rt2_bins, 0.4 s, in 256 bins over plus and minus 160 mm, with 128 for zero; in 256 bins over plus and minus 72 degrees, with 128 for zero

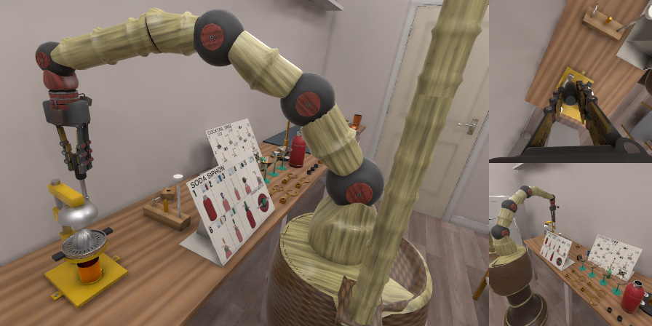R 761 178 329, 0 0 -100, -92 -38 0, 27. Base. Camera 66 613 652, 35 -85 -39, -91 -41 7

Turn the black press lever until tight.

0 128 128 128 129 128 128 215 128 128 128
